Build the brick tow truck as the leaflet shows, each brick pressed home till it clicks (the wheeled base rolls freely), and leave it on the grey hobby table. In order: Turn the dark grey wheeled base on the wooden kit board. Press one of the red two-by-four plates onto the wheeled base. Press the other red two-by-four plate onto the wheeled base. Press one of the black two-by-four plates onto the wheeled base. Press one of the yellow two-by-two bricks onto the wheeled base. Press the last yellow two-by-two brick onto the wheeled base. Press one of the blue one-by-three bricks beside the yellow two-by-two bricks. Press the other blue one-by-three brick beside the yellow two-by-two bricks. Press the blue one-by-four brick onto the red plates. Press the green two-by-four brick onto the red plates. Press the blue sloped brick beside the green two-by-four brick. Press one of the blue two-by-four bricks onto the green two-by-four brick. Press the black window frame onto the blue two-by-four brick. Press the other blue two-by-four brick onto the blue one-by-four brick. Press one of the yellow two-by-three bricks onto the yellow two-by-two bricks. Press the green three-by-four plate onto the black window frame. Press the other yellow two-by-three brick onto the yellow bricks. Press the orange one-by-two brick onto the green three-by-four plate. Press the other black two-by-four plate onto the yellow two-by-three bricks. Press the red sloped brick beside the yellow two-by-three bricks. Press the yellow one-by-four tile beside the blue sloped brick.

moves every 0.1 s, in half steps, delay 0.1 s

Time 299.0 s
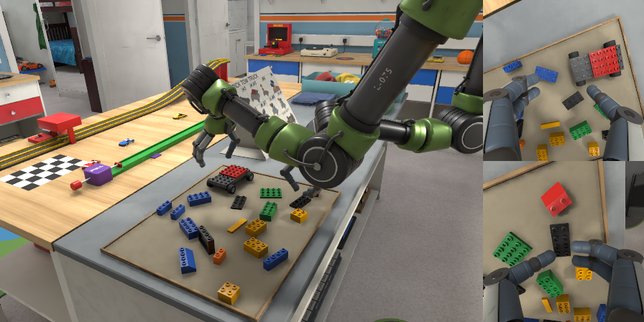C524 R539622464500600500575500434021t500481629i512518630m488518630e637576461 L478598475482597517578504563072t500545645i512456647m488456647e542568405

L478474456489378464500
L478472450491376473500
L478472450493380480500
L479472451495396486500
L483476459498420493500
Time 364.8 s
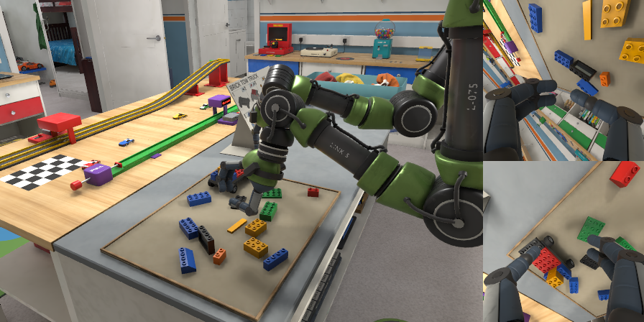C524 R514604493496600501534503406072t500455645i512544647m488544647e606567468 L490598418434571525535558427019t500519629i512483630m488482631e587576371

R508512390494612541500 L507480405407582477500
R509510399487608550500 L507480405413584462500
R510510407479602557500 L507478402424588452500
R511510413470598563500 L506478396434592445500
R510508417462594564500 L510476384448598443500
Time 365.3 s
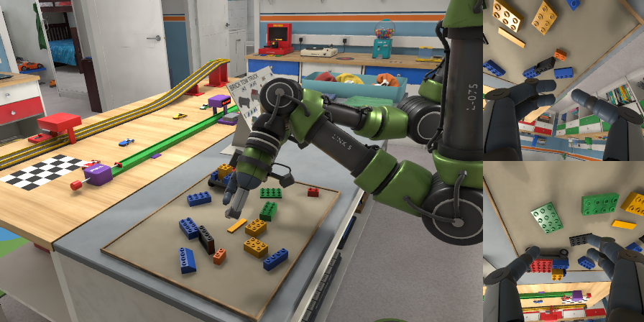C524 R514607471468594507460493409072t500455645i512544647m488544647e609569459 L492595399462592509485503401020t500519630i512482631m488482631e586576373

R510510417453592562500 L510476374462598444500
R510510414443592552500 L511478383477584455500
R508510410434592540500 L511482403488564466500
R506508406427592527500 L508486440495538481500
R505508401424592515500 L506492469
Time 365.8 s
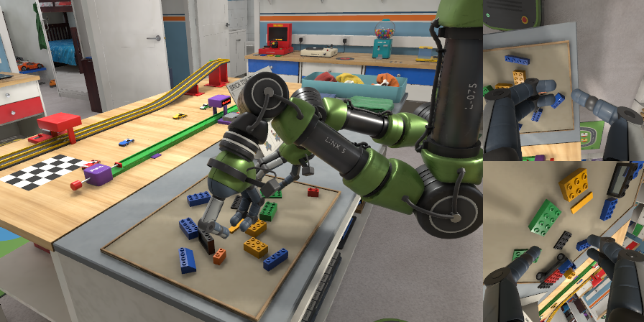C524 R515609453439579508426446460072t500455645i512544647m488544647e619572457 L494591376498600501432499427020t500519630i512482631m488482631e583577378

R506508394426594499500
R503508387433596482500
R500510377445596463500
R498514373460592450500
R498518390477574447500
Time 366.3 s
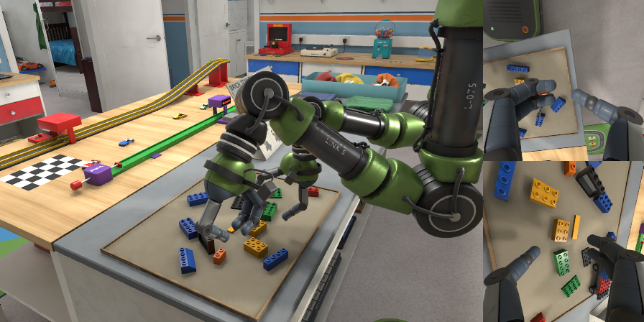C524 R516611431450586510422451539072t500455645i512544647m488544647e614570454 L495590374500600500429500430020t500519630i512482631m488482631e582577379

R499520416492554454500
R500518450501530466500
R503514477503514477500
R503508492
R503504500
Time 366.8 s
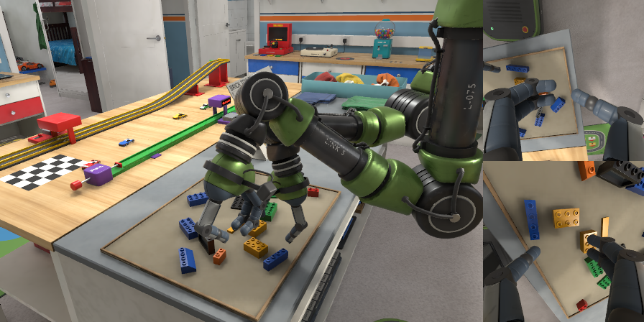C524 R516615418480596517428474564072t500455645i512544647m488544647e597561446 L494590374500600500429500430020t500519630i512482631m488482631e582577379

hold
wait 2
R500506500
R500512500
R500522500
R500526500
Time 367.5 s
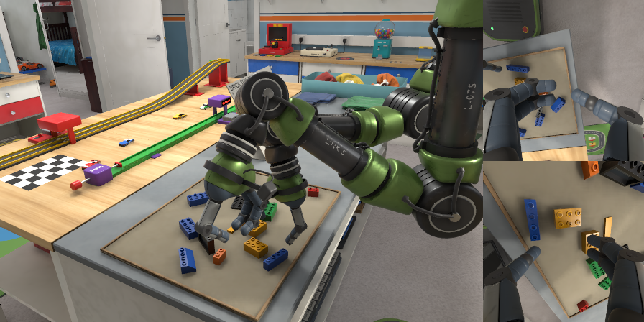C524 R516617418481597517428475564072t500455645i512544647m488544647e596560446 L494590374500600500429500430020t500519630i512482631m488482631e582577379

R500532500
R500530497
R495522494
R487512485
R480504480
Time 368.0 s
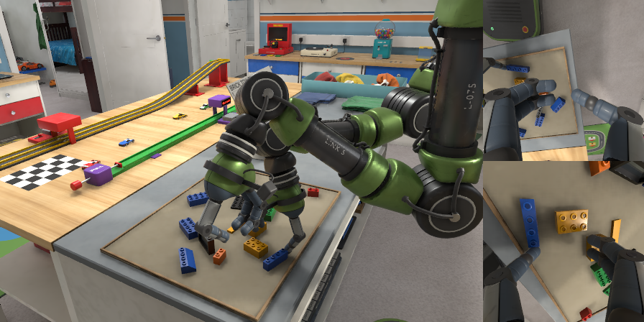C524 R515623417481597517428475564072t500455645i512544647m488544647e595559445 L494590374500600500429500430020t500519630i512482631m488482631e582577379

R480502477
R482500481
R487498485
R493490492
R501480498
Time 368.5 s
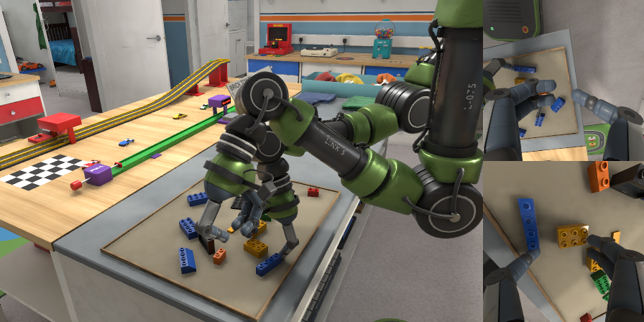C524 R511624413481597517428474564072t500455645i512544647m488544647e590555443 L494590374500600500429500430020t500519630i512482631m488482631e582577379

R505458504
R505442504
R503448502
hold
hold
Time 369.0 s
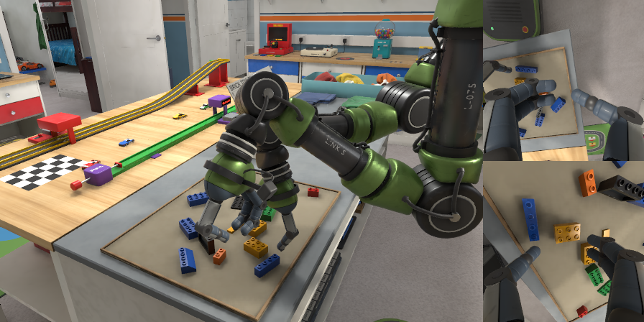C524 R511616413480597517428474564072t500455645i512544647m488544647e591555443 L494590374500600500429500430020t500519630i512482631m488482631e582577379

hold
hold
hold
R525494517497512500500t500508490i500492489m500492489 Lt500508500i500492500m500492500
R549488535494526501500t500512484i500488484m500488484 L503500502t500517503i500483503m500483503
R580484561486550502500t500511486i500489486m500489486 L512512517t500523514i500477514m500477514
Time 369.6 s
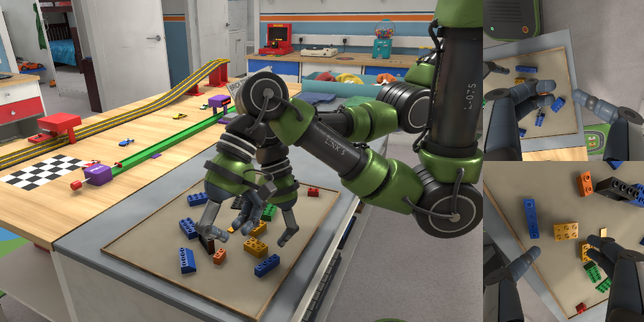C524 R511615414481597517428475565066t500457644i512541644m488541644e591556443 L494590374500600500429500430024t500521630i512480631m488480631e582577379

R600478576480570503500t500510492i500490493m500490493 L525528534t500518515i500484514m500485514
R615476587476590502500t500510497i500490498m500490498 L537548553
R621474589476604502500t500511499i500489499m500489499 L546560568500502500500i500496504m500496504
R622474590476614499500t500503499i500498499m500498499 L552570574t500501501
R621474589477620497500t500509495i500493497m500493497 L553574578502504501500
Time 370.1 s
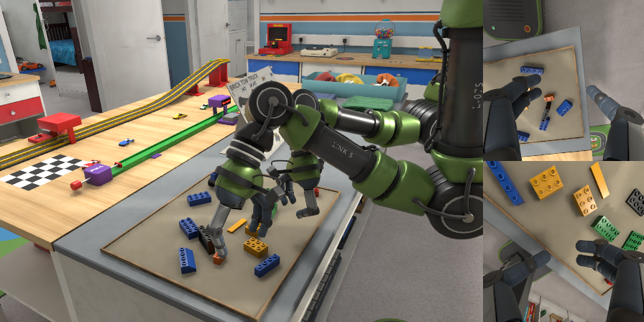C524 R530611428486598512468484593030t500476629i512523631m488523631e615571455 L499597381500600500429500430070t500545645i512458646m488458646e588576377

R619474591478620496500t500502500i500499500m500499500 L555576577
R621474589479618494500t500509496i500493498m500493498 L552574574
R621474589484610495500t500499503i500499502m500499502 L542566560
R616474586488598493500t500504499i500496499m500496499 L529556542
R600478573492576494500t500497503i500502502m500501502 L516540522
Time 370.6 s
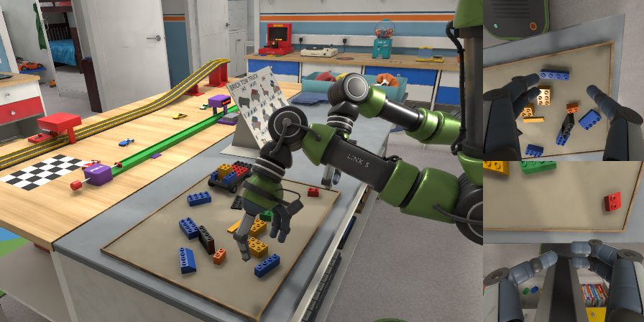C524 R554606446496600504547499588016t500483627i512517629m488517629e647577462 L509612396500600500427500431072t500545645i512456647m488456647e596574368

R579482558495552494500 L508526509
R549490535498530496500i500502501m500502501
R524494518
hold
L500500500
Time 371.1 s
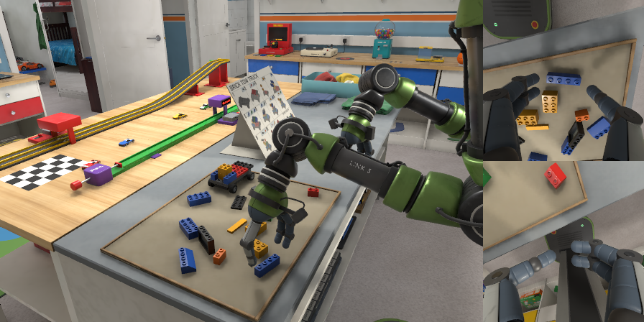C524 R569602457500600500576500565020t500481629i512518631m488518631e663576461 L511618399500600500427500431072t500545645i512456647m488456647e596573366

hold
hold
R501500498
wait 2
R500502500
hold
L500500500
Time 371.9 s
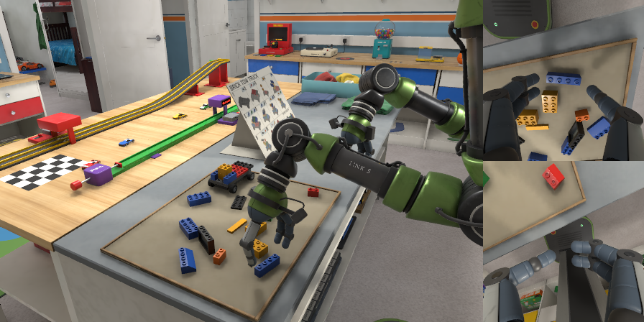C524 R569603457500600500576500565021t500481629i512518631m488518631e663576461 L511618399500600500427500431072t500545645i512456647m488456647e596573366

hold
hold
L501518498
L501536498498500499500
L501546498
L501542498
